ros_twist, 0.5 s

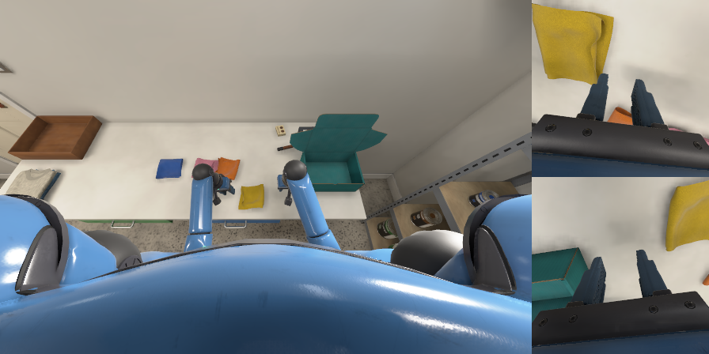R 414 -93 136, 15 1 -99, -4 100 1, 44. L 423 180 72, 7 -24 -97, 0 97 -24, 34. Base. Head 0 63. Camera 94 0 872, 46 0 -89, 0 -100 0

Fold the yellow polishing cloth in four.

right_twist: {linear: {x: 0.012, y: 0.133, z: -0.086}, angular: {x: 0.03, y: 0.20, z: -0.06}}
right_gripper: {position: 0.044}
left_twist: {linear: {x: 0.000, y: 0.000, z: 0.000}, angular: {x: 0.00, y: 0.00, z: 0.00}}
left_gripper: {position: 0.034}
cmd_vel: {linear: {x: 0.000, y: 0.000}, angular: {z: 0.000}}
head: {pan: 0.00, tilt: 0.00}
